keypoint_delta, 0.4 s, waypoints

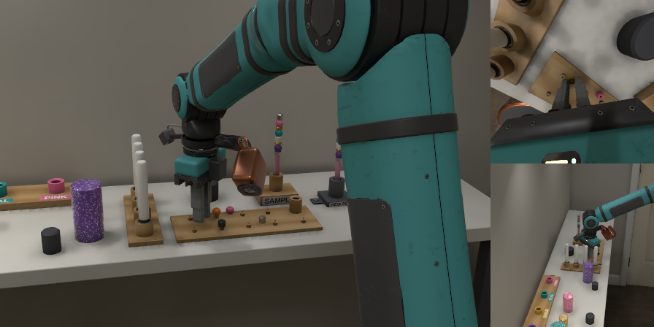R -73 476 1024, 0 100 0, 42 0 91, 13. Camera 1256, 1 34 94, 100 -2 0

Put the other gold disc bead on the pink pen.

R501484501506499510496499488
